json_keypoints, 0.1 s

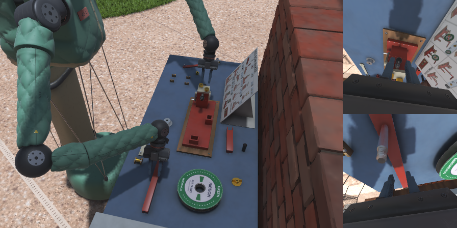R 573 -444 59, 0 -50 -87, 100 0 0, 31. L 721 161 157, 0 -42 -91, 100 -2 1, 28. Base. Camera 800 -1126 1131, -15 70 -70, 98 22 0
{"right": {"points": [572.9, -384.2, 162.9, 547.1, -443.9, 58.8, 598.5, -444.1, 58.9]}, "left": {"points": [720.7, 210.8, 265.9, 744.8, 160.1, 157.1, 696.4, 161.2, 156.6]}, "base": [0.0, 0.0, 0.000]}

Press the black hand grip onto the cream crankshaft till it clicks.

{"right": {"points": [572.6, -383.8, 163.2, 546.8, -443.5, 59.1, 598.2, -443.8, 59.2]}, "left": {"points": [731.5, 208.1, 285.7, 755.5, 160.6, 175.5, 707.7, 168.0, 172.5]}, "base": [0.0, 0.0, -0.001]}
